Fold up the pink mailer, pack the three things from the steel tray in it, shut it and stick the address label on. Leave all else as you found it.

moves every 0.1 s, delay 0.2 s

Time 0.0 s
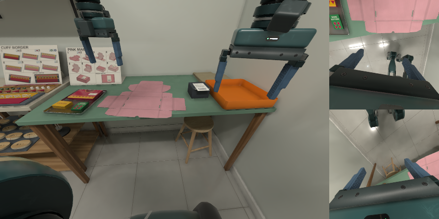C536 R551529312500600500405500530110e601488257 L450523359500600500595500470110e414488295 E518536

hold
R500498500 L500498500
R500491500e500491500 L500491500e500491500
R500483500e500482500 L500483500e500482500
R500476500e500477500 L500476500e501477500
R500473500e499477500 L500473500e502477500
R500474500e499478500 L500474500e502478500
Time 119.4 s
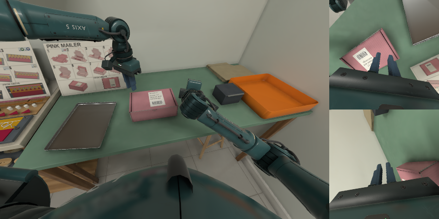C546 R532572359516537592485593466012e587586283 L465572355500600500417500556021e414503302 E505546

hold
hold
hold
hold
hold
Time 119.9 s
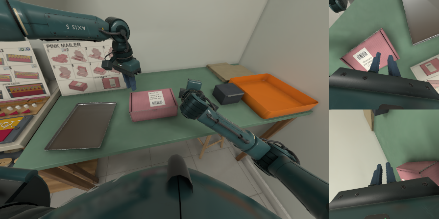C546 R532572359515537592485593466012e587586283 L465572355500600500417500556021e414503302 E505546

hold
hold
hold
hold
hold
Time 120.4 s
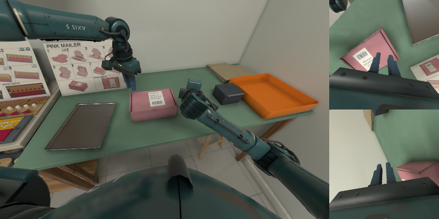C546 R532572359515537592485593466012e587586283 L465572355500600500417500556021e414503302 E505546

done
